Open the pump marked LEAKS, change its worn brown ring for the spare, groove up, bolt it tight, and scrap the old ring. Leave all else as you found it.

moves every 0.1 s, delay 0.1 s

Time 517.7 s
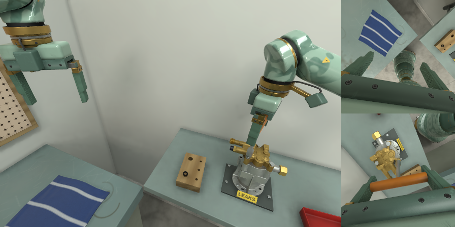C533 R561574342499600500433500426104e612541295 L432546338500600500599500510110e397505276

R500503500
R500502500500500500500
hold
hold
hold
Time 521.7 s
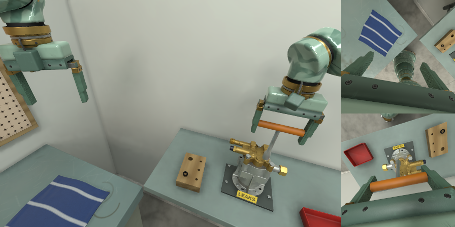C533 R575573336499600501414499551104e622526280 L432545338500600500599500510110e397505276

R507500496499549499500
R500500500499556499500
R499500501500557500500
R500499500501557500500
R501500499500558500500e500503501
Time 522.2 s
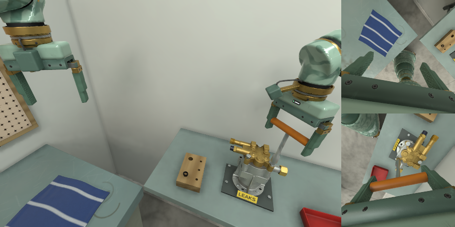C533 R577573335499600500482500598104e623528280 L432546338500600500599500510110e397505276

R500500499500558500500
R499500500500557500500
R500499499500557500500
R501499499500558500500
R500500499500557500500
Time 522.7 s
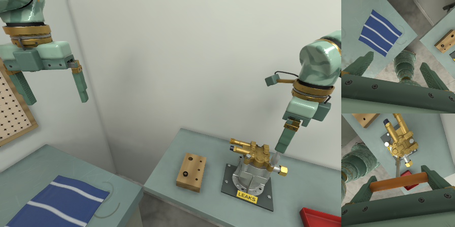C533 R577573335499600500583501556104e623531280 L432545338500600500599500510110e397505276

R500500499500557499500
R500499499500558499500
R500499500500558500500e500501500
R500500499500557500500
R500499499500557500500
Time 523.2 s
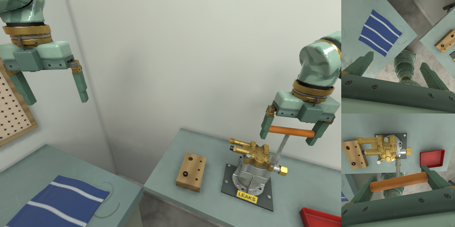C533 R577573335499600500595501468104e623532281 L432545338500600500599500510110e397505276

R500500499500558500500
R500500499500558500500
R500500499500558500500
R500499499500558500500
R499499499500559500500
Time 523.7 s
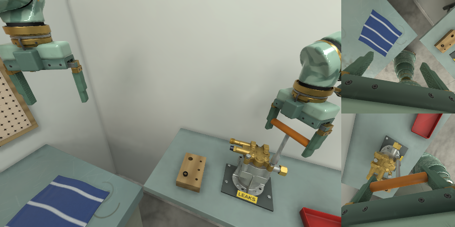C533 R577574335499600500519500402104e623535281 L432545338500600500599500510110e397505276

R499499500500554500500
R499500500500534500500
R500500499500513500500
hold
hold
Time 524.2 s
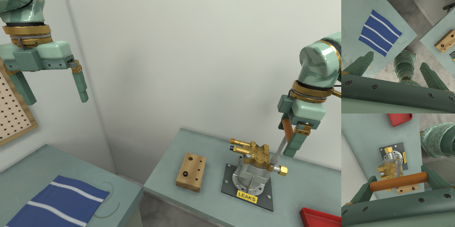C533 R577574335499600500458500409104e623538282 L432545338500600500599500510110e397505276

R500501500500500500500
R500503501
R500503500
R500503500
R500503499
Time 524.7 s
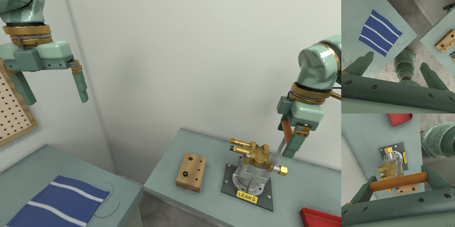C533 R577575335499600500458500409104e623538282 L432545338500600500599500510110e397505276

R500503499
hold
hold
hold
R500499500500478500500
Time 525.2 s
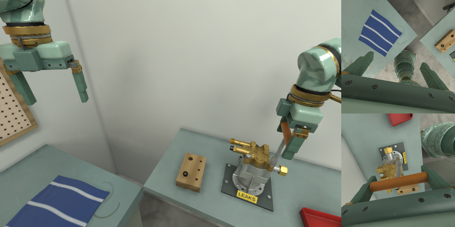C533 R577576335499600500458500409104e623539282 L432545338500600500599500510110e397505276

R500499500500454500500
R500499500500444500500
R500499500500444500500
R501499499501443500500
R501499499501443500500
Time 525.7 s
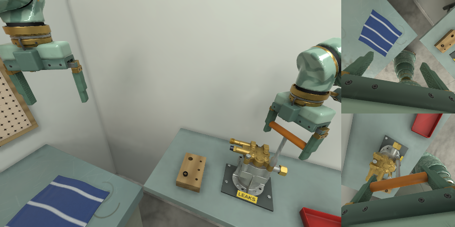C533 R577576335499600500548500412104e623536281 L432545338500600500599500510110e397505276

R500499500500443500500
R500499500500443499500
R500499500500443499500e499491499 Le500500500
R500499499501442500500
R501499500501443500500
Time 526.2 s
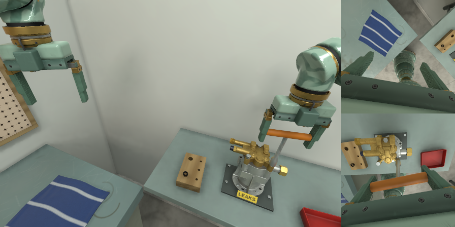C533 R577576336499600500600501497104e623533281 L432545338500600500599500510110e397505276

R500499500500443500500
R500499500500443500500
R500499500500443500500
R500499499501442500500
R500499499501442500500
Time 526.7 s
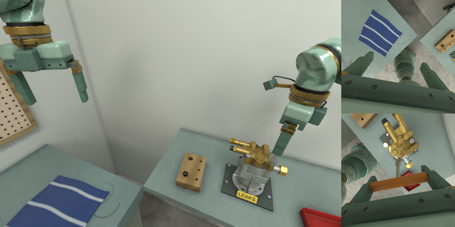C533 R577576336499600499562501578104e623531280 L432545338500600500599500510110e397505276

R500499499500443500500
R500499500500442500500
R500499499500443500500
R500499499500444500500e499491498
R500499499500444500500
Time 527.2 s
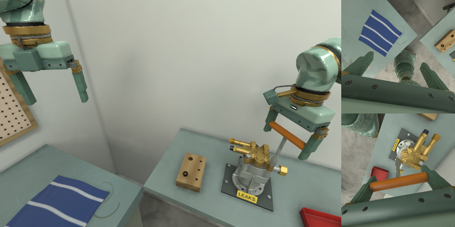C533 R577576335499600500464500593104e623529280 L432545338500600500599500510110e397505276

R500499499500443500500
R500499499500443500500
R500498499500447500500
R500495499500466500500
R500492499500491500500
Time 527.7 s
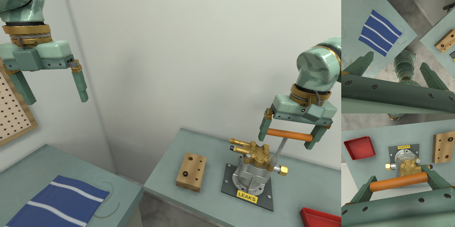C533 R577576335499600500402499519104e623526279 L432545338500600500599500510110e397505276

R500493499500520500500
R500496500500543499500
R500499500500554499500
R500500500500556500500
R500499500500556500500
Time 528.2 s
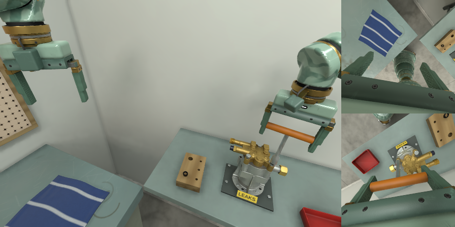C533 R577574335500600500429500571104e622526279 L432545338500600500599500510110e397505276

R500499499500557500500
R500499499500556500500
R500500500500556500500
R500499500500556500500
R500499500500557499500e500500500
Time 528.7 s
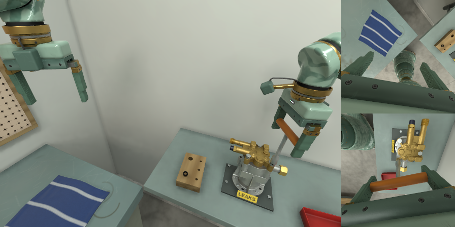C533 R577574336499600499533501594104e623530280 L432545338500600500599500510110e397505276

R500499499500556499500
R500499499500556500500
R500499499500557500500
R501499499500556500500
R500499500500557499500
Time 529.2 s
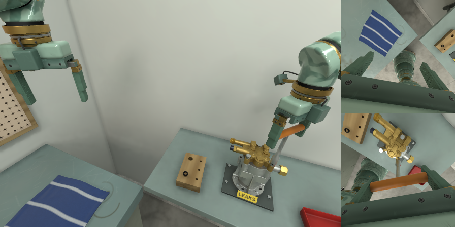C533 R577574335499600499595501530104e623531280 L432545338500600500599500510110e397505276

R500499499500556499500
R500499499500557499500
R500499499500557500500
R500499499500557500500
R500499499500556500500
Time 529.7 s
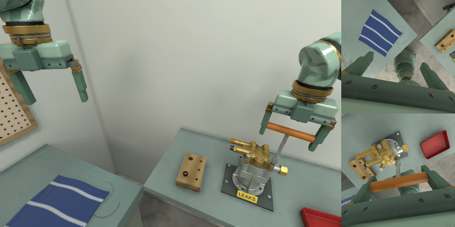C533 R577574335499600500569500427104e623534281 L432545338500600500599500510110e397505276

R500499499500557500500
R500499499500557500500
R500499499500556500500
R499499499500557500500
R499499500500556499500
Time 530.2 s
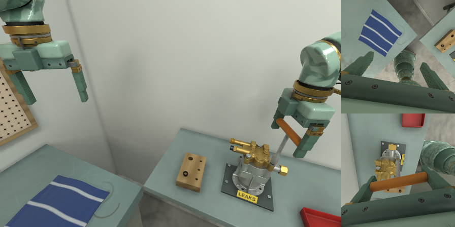C533 R577574335499600500473500404104e623538282 L432545338500600500599500510110e397505276

R499500500500552500500e498502503
R500501500500534500500
R501503499
R501504499
R500504499500500500500
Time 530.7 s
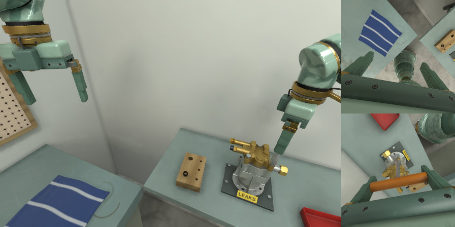C533 R577575335499600500430499429104e623539282 L432545338500600500599500510110e397505276

hold
hold
hold
hold
R500499500500477500500
R500499500500455500500
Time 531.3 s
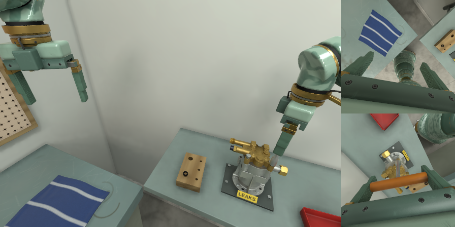C533 R577576335499600500431499427104e623539282 L432545338500600500599500510110e397505276

R501499500501444500500
R501499499501444500500
R500499500501444499500
R500499500501444499500
R500499500500443499500
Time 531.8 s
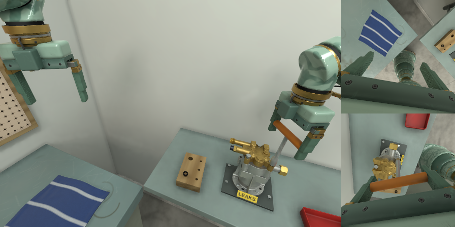C533 R577576335499600500514500401104e623537281 L432545338500600500599500510110e397505276

R501499500500444500500
R501499500500444500500
R501499500501444500500
R500499499501444500500
R500499500501444500500
